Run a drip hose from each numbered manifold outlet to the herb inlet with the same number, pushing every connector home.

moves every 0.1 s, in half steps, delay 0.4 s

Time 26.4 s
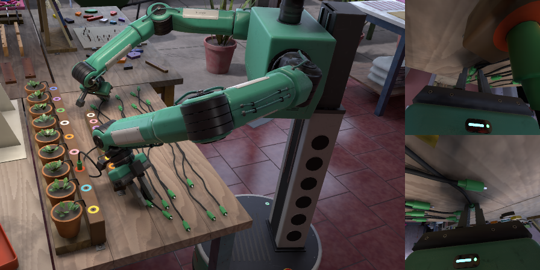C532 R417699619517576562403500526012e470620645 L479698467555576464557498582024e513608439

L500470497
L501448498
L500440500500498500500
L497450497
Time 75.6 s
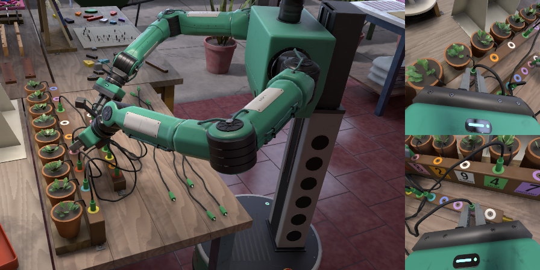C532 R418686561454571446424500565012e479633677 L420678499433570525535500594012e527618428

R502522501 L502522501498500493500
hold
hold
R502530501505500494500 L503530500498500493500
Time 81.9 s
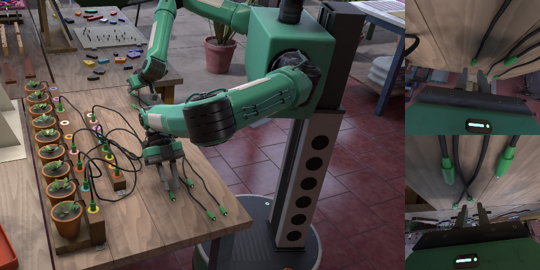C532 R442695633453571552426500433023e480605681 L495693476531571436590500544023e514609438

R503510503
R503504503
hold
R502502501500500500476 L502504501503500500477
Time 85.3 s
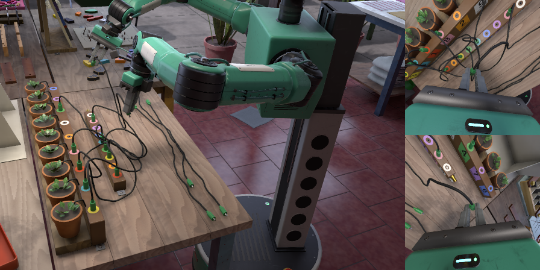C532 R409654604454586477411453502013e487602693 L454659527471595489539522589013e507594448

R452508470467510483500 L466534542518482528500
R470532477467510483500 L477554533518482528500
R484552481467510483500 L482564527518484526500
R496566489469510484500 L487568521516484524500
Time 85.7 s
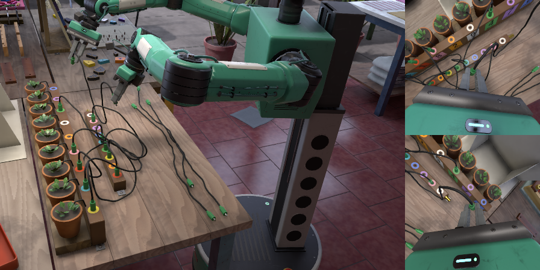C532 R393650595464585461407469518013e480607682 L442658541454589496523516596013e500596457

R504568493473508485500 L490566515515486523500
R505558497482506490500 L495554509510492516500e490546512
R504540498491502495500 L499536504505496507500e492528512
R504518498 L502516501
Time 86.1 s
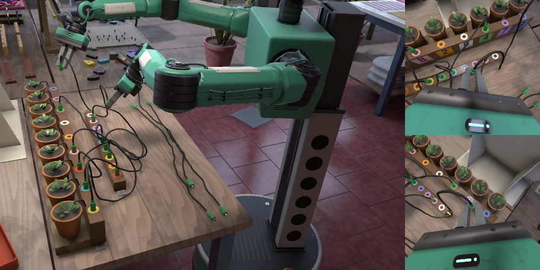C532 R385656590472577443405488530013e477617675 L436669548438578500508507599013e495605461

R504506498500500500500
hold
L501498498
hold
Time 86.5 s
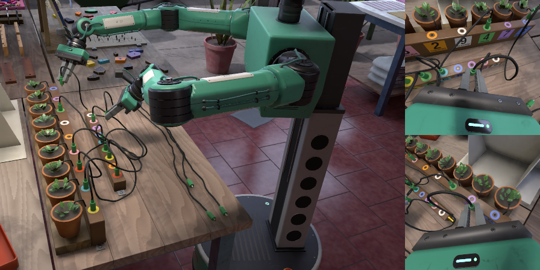C532 R385668589475571434406500535013e478627676 L434680551429571500501500600013e492615463

hold
hold
hold
R503496497 L503498497
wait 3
R497502485 L486504498
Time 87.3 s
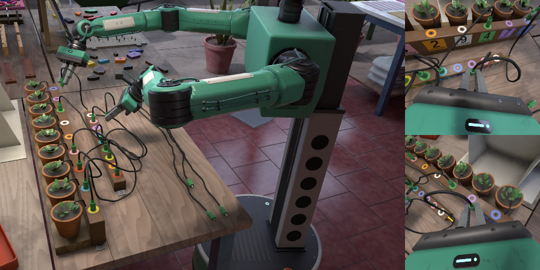C532 R385669589475571434406500535013e478628676 L434681551429571500500500600013e492616464

R492508469503500500500 L470510498
R490514457 L460514497
R488514458503500500500 L460516497
R493516471 L474516499
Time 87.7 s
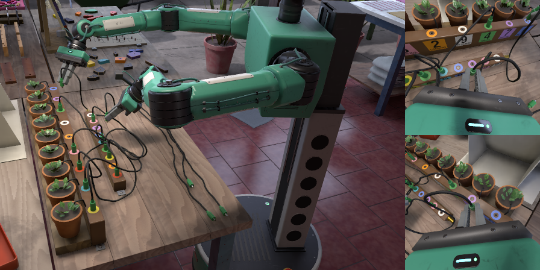C532 R385669588475571434406500535013e478628676 L434681551429571500500500600013e492616463

R500516484 L489518501e495508509
R502516494 L495518503
R502516494 L496516505
R503518497503500500500 L500518500
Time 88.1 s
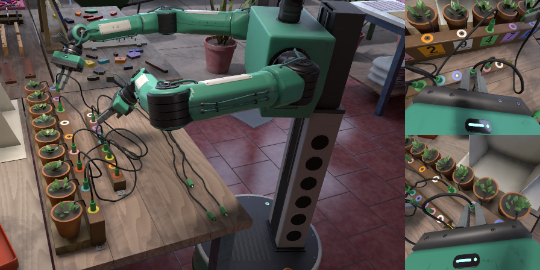C532 R382672581476572435406500534013e475629667 L426684550430571500500500600013e492618465

R503520500504500498500 L501524498500500497500
R502520501 L503524497
L501522496
R502520501
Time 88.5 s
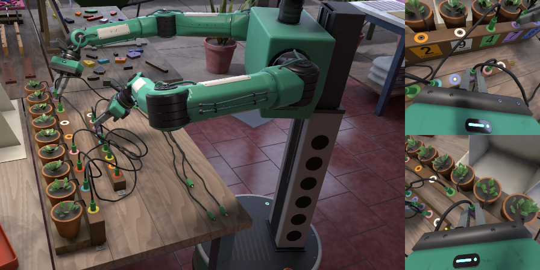C532 R382676578476572435406500535013e474631665 L424688551429570500500500600013e491619466

hold
hold
R503528500505500497500 L501526496499500492500
R503538500507500495500 L501534496
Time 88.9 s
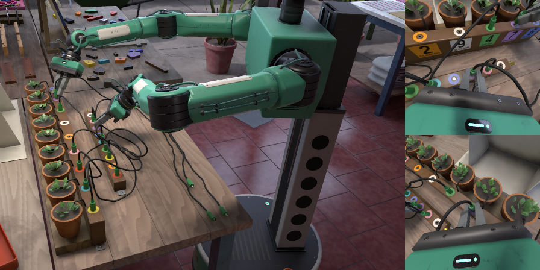C532 R382676578475572435406499535013e474631664 L424688551428569501501500600013e491621467

R501546498508500494500 L501540496499498492500
R501552498508500494500 L501546496499498489500
R501554498 L501546496
hold
hold
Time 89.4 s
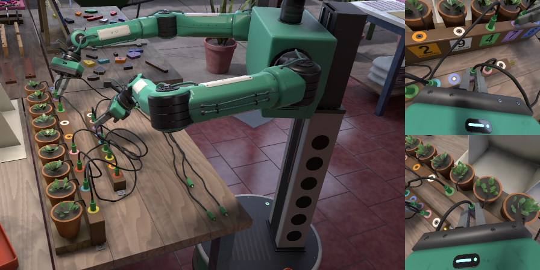C532 R382677579475572436406499535013e474632663 L424689551428570501501499600013e491621466

hold
R503522497504498495500 L501520496500500494500
R503502497500498497513 L501502496500500497513e500492500
R503498497 L501500496
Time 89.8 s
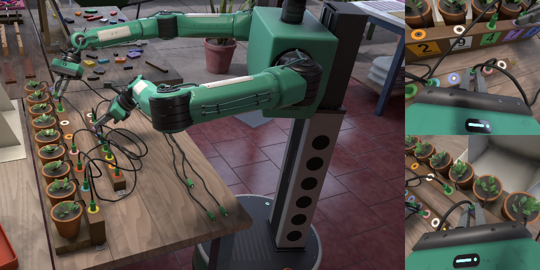C532 R382678579475572436406499535013e474633662 L424690551428570501500499600013e491622467

R503494497500500500500 L500498497498500499500
hold
R504492501 L507496498
R510482513 L520484498
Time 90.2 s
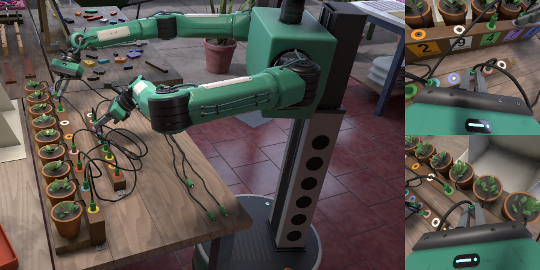C532 R382678579476572435406500535018e474633664 L424690551428570501500499600015e491621466

R512466529502500501500 L534466500500500497500
R519442545509496502500 L551440502497502495500
R524428555517492502500e507442535 L562422501493506489500e509440487
R523426554526488504500 L561410500488512480500e512422489
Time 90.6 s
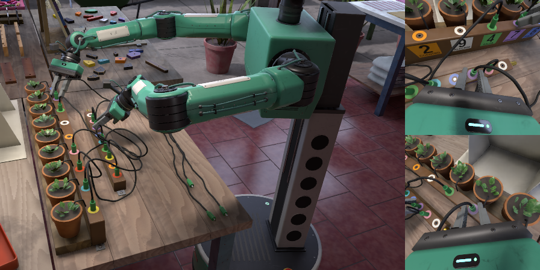C532 R382678578476572435406500534026e474632664 L424689550429570501500500600026e491621466

R520436544531484503500 L558406497485514471500e515420489
R520446538534484503500 L557416488483516470500e518426492
R525456532534484503500 L558430476482516469500e523440483
R533464529533484505500 L565450458483516467500e530458468
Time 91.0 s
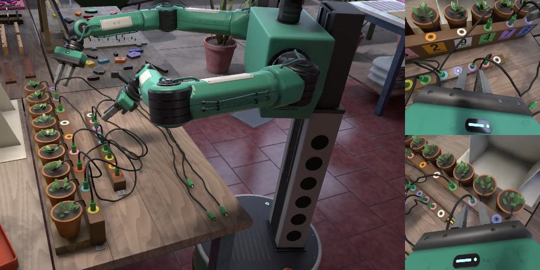C532 R385667587477576439405497532026e476624672 L433678550432573500502502600026e493613463

R540476524533482505500 L572470441483516467500
R550490519534482503500 L575490425483516467500
R558502513534484503500 L577502413483518467500
R565508511533484505500 L578508409482516469500
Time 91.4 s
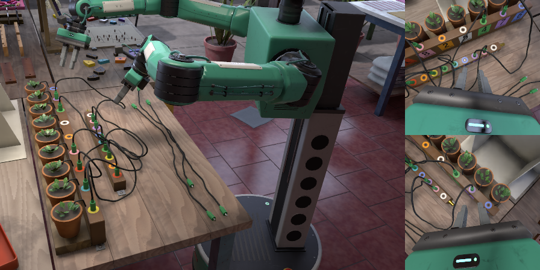C532 R389655596481588456403488519026e476611674 L445661548448586498515512598026e497597460

R569514509533484505500 L578508409482516469500e551500446
R570516510534484503500 L580508410483516467500e553498451
R569516509534484503500 L581506409483516467500
R567518508533484505500 L579508407482516469500
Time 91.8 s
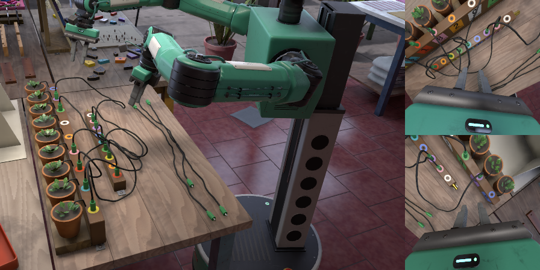C532 R399653600482596477402482503026e478603676 L460657533469595492531518593026e506593449

R564522508533484505500 L578510409482516469500
R563526509534484503500 L577516410482516469500
R560528510534484503500 L575520412482516469500
R556532508534484503500 L574528413480516467500e546518468
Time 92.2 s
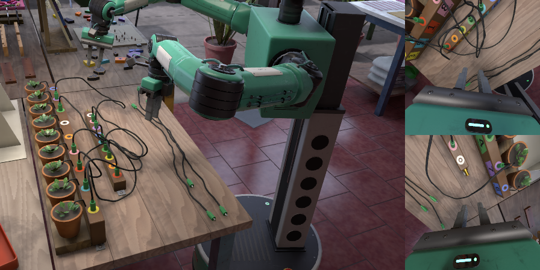C532 R413656602480598499403480486026e480597678 L477659514490598483546520587026e518593438

R553534509533484505500 L573534415482516466500
R552538507533482505500 L569540417482516469500
R550542509534484503500e485496456 L569544417482516469500
R549546508534484503500 L569548419482516469500
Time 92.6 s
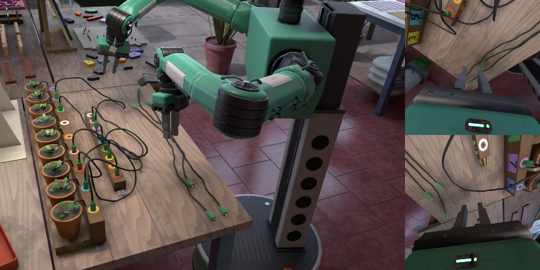C532 R427662604475595521406482470026e480594676 L493662495509595471560519578026e530598428

R546546508533484505500 L566552423482516469500
R543546508531484503500 L562550427483516470500
R539542507529486503500 L556546435485514474500e528520489
R527538505519492503500 L538540456489510482500e514514493
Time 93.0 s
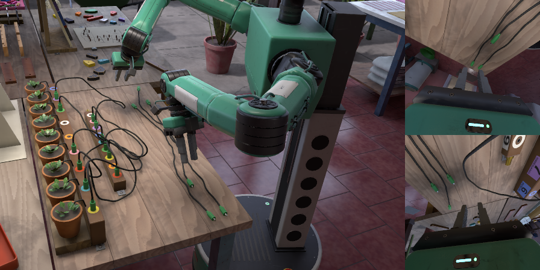C532 R437670606468586540412488455026e478592669 L508670477526587457573512568026e541604422

R516532503510496501500 L518532479494506492500
R507520504 L507518495
hold
L503498503500500500500
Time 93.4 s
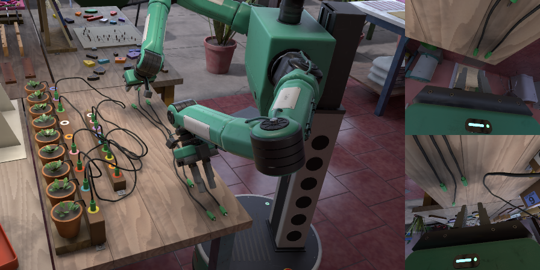C532 R446680607460574555418498443026e474594658 L521681461538574444581502558026e549610418

hold
hold
hold
hold
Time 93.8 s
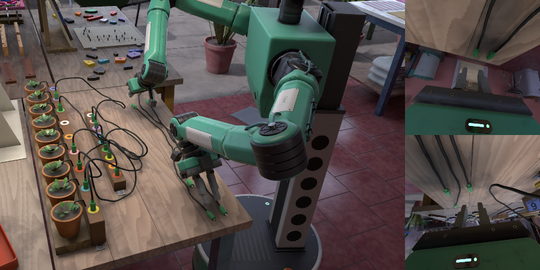C532 R448685607459571557419500442026e473597655 L523686458539571441583500556026e549612418

hold
R502500504 L500496503
R500500506 L500496506
hold
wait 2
